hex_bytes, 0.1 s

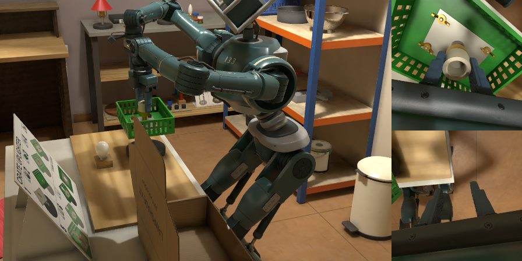R -233 551 1860, -1 100 0, -44 0 90, 44. L -176 594 1597, -1 100 2, 63 2 -78, 38. Base. Camera 1522, 0 39 92, 100 0 0

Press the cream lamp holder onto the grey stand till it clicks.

8008008008008008009A88017FF808800800800BFC800800800
